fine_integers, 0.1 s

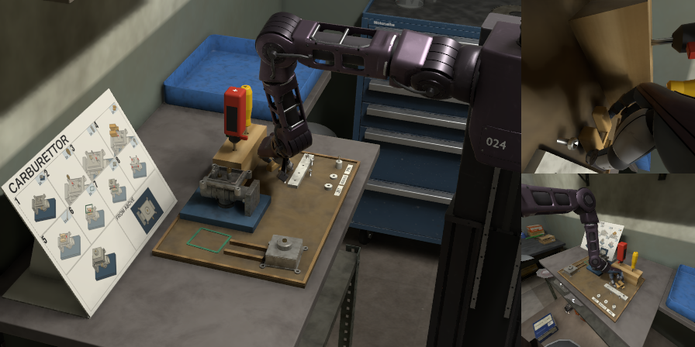R -100 -547 928, -61 10 -79, -16 -99 0, 30, tips 12 10 105, 13 68 105, 5 37 59, -8 34 53, -18 33 48. Base. Camera 1548 127 2002, -78 -34 -53, -41 91 1
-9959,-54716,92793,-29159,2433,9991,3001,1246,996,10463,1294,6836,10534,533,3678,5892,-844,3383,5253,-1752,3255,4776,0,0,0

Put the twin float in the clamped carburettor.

-9933,-54731,92793,-29159,2432,9990,1534,1248,1763,10367,1316,6096,10441,534,3680,5540,-842,3382,5030,-1745,3256,4548,2,0,1
